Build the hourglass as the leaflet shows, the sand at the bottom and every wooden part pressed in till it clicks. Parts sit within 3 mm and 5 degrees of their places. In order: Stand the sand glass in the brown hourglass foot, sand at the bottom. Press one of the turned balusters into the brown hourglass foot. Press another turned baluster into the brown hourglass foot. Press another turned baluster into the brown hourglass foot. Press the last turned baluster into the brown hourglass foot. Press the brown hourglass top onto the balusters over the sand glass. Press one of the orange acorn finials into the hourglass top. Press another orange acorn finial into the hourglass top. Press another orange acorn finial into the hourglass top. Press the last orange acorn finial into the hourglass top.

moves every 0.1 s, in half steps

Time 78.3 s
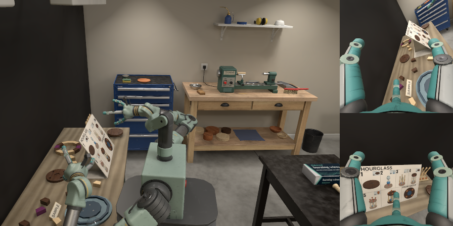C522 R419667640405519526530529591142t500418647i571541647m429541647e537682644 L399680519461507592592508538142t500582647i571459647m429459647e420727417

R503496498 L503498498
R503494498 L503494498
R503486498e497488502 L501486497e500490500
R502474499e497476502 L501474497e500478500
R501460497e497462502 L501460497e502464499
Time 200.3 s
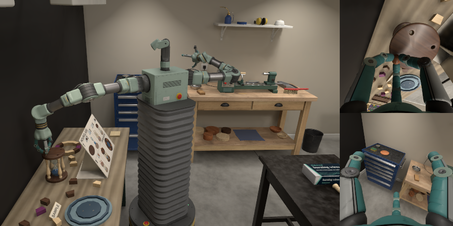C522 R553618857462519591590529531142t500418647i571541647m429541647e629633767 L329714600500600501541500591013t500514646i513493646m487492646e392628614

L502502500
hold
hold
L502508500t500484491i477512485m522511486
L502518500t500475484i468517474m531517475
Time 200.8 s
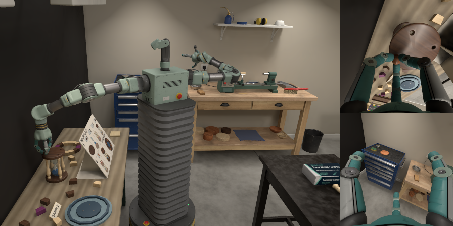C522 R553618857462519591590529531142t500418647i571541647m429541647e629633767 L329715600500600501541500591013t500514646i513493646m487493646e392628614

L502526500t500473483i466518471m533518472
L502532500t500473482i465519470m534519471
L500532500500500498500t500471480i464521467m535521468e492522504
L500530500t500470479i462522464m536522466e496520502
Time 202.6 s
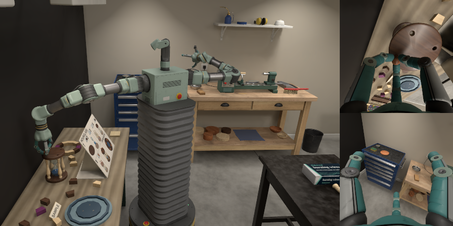C522 R553618858462519591590529531142t500418647i571541647m429541647e629633767 L329716600500600501541500591013t500513645i513493646m487493645e392629614

L502496500t500502500i501499500m499499500
L502482500t500503500i502499500m498499500
L502464506t500503499i502498499m497498499
L508450526502500506500t500514501i512493500m489493500
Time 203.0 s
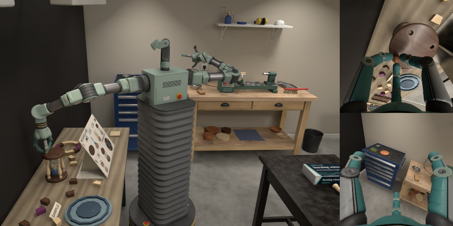C522 R553618857463519591590529531142t500418647i571541647m429541647e629633767 L329712601500600501541499591020t500517644i516491646m484491645e392628613

L514444554504500514500t500518501i516491500m484491500
L520446578508500522500t500516502i514492501m486492501
L522450596510500528500e574468458
L524456604510500528500e572480462
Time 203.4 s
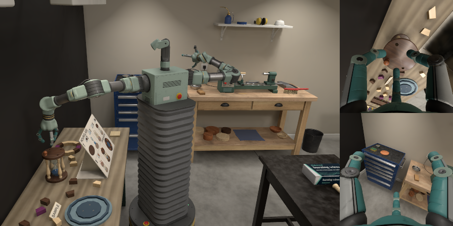C522 R553618857463519591590529531142t500418647i571541647m429541647e629633767 L331703615486599505541501591054t500535647i530483646m470482646e403620607

L524462610510500528500
L522470616512500526500t500501500
L518478620512500524500
L512488624512500520500
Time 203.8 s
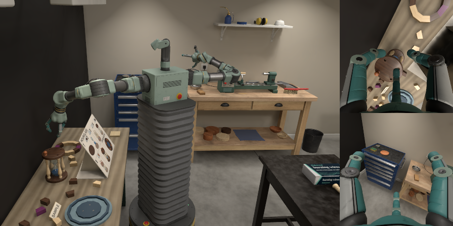C522 R553618857463519591590529531142t500418647i571541647m429541647e629633767 L334698636470595510541503591056t500536647i531482646m469482646e411618603

L510498622512500514500e486516504
L506508624512502508500e470524510
L502516622512502504500e452532520
L498524622512502500500
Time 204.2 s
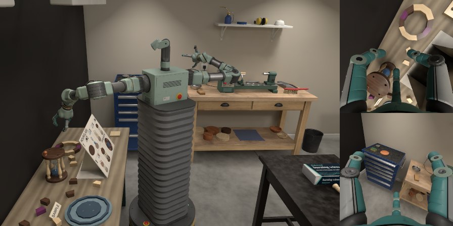C522 R553618858463519591590529531142t500418647i571541647m429541647e629633767 L335699655466592516541499591056t500536647i531482646m469482646e407621605

L496530620512502498500
L498538618510502496500
L502542616508502494500
L508544614504502492500
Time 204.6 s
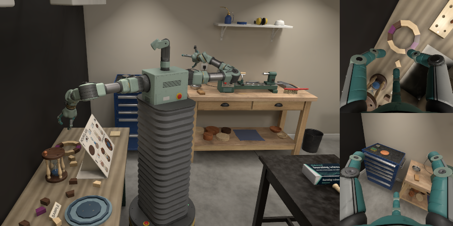C522 R553618858462519591590529531142t500418647i571541647m429541647e629633767 L335707680468592523542492590056t500536647i531482646m469482646e394626612

L514546612502502490500
L520550610498502488500
L526552610496500488500
L532552608494500488500
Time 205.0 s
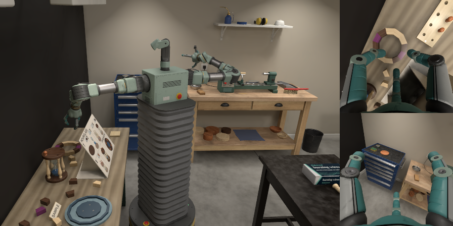C522 R553618858463519591590529531142t500418647i571541647m429541647e629633767 L338717700476595522542490590056t500536647i531482646m469482646e379632626

L538554604492500488500
L542554600490500486500
L546556600488500486500
L550556598486500484500
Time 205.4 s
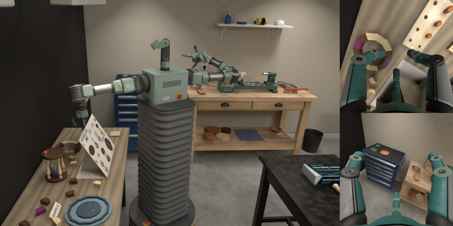C522 R553618858463519591590529531142t500418647i571541647m429541647e629633767 L346727719484598515541493591056t500536647i531482646m469482646e368639644

L552558596486500484500e456542624
L552558596486500484500e464540628
L552558596486500484500
L550556590486502486500
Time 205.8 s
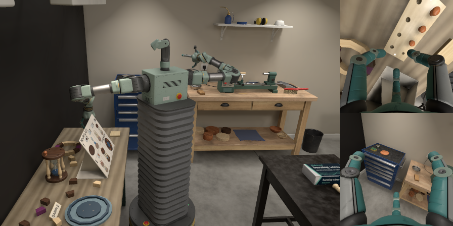C522 R553618858463519591590529531142t500418647i571541647m429541647e629633767 L355738736494600506541497591056t500536647i531482646m469482646e361647667

L546554580486500486500
L534546558490500490500
L522540534
L510524512
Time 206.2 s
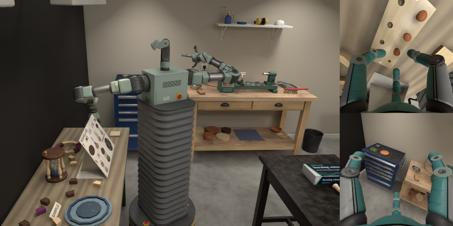C522 R553618858462519591590530531142t500418647i571541647m429541647e629633766 L361747746500600500541500591056t500536647i531482646m469482646e360654683

L502510502
hold
L500498498500500500500
hold
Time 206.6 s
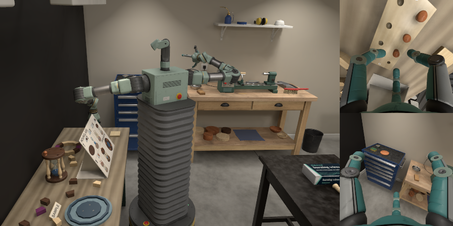C522 R553618858462519591590529531142t500418647i571541647m429541647e629633766 L361748746500600500541500591056t500536647i531482646m469482646e360655684

hold
hold
hold
hold
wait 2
